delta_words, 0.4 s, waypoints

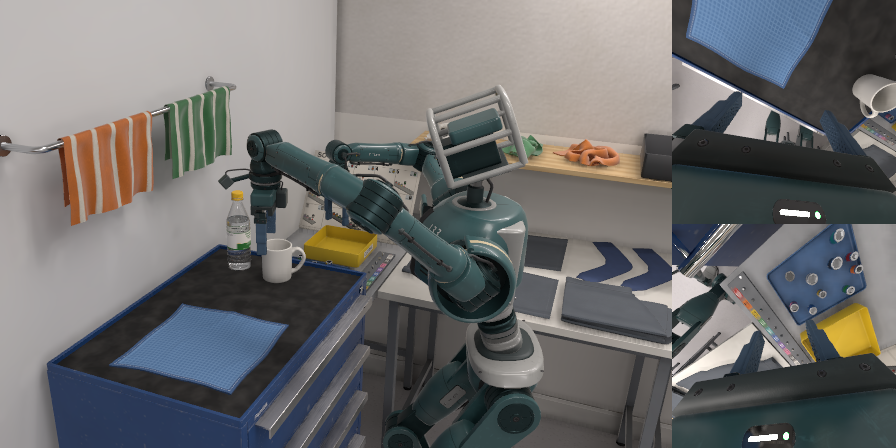R 19 753 1914, 0 100 0, -73 0 69, 59. L -139 588 1371, 0 100 0, 7 0 100, 110. Base. Camera 973, 1 37 93, 100 -2 0

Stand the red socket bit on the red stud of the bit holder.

R left 20 down 34 away 17 cw 27 close 3 B500500500
